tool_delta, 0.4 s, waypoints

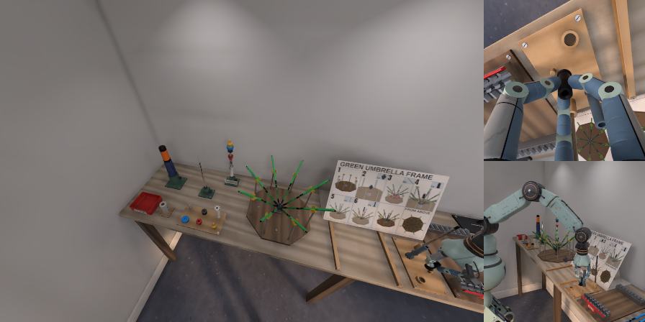R 707 672 187, 0 100 0, -37 0 93, 12, tips 0 -13 146, 13 7 146, -13 7 146. Base. Camera 740, 0 67 75, 100 0 0

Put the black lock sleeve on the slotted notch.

R514517421500500488488t500510495i484492491m516492491 B500500500
